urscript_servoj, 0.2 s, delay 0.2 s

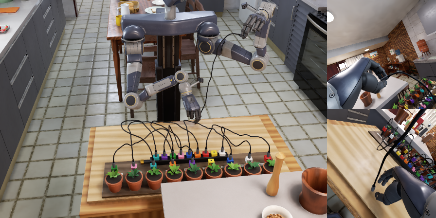R joints 0 38 -69 107 8 -95 58, 378 94 65, -1 5 -100, 95 31 0, 26, tips 15 26 124, 24 67 126, 6 68 125, -10 40 66, -21 39 59. L joints 60 84 -10 92 96 -86 9, 445 290 556, 50 -56 -66, -66 25 -71, 7, tips 16 -35 124, 25 -58 125, 6 -58 125, -10 -43 56, -22 -41 51. Torso joints 625. Base. Camera 1816 -194 1125, -82 7 -56, 9 100 -2
servoj([0.0068, 0.6687, -1.2058, 1.8627, 0.1334, -1.6616, 1.0065]) # right
rq_move(185) # right
set_thumb([0.015, 0.026, 0.124]) # right
set_index([0.024, 0.067, 0.126]) # right
set_middle([0.006, 0.068, 0.125]) # right
set_ring([-0.010, 0.040, 0.066]) # right
set_little([-0.021, 0.039, 0.059]) # right
servoj([1.0506, 1.4631, -0.1802, 1.6032, 1.6799, -1.5015, 0.1489]) # left
rq_move(236) # left
set_thumb([0.016, -0.035, 0.124]) # left
set_index([0.025, -0.058, 0.125]) # left
set_middle([0.006, -0.058, 0.125]) # left
set_ring([-0.010, -0.043, 0.056]) # left
set_little([-0.022, -0.041, 0.051]) # left
set_torso([0.625])
set_base([0.000, 0.000, 0.0000])

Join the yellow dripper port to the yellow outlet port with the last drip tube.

servoj([-0.0231, 0.6435, -1.2254, 1.8563, 0.0729, -1.6184, 1.0538]) # right
rq_move(204) # right
set_thumb([0.015, 0.030, 0.124]) # right
set_index([0.024, 0.065, 0.125]) # right
set_middle([0.006, 0.065, 0.125]) # right
set_ring([-0.010, 0.041, 0.066]) # right
set_little([-0.021, 0.039, 0.060]) # right
rq_move(255) # left
set_thumb([0.018, -0.051, 0.119]) # left
set_index([0.023, -0.051, 0.123]) # left
set_middle([0.006, -0.050, 0.121]) # left
set_ring([-0.010, -0.042, 0.056]) # left
set_little([-0.021, -0.041, 0.051]) # left
set_base([0.000, 0.000, 0.0002])
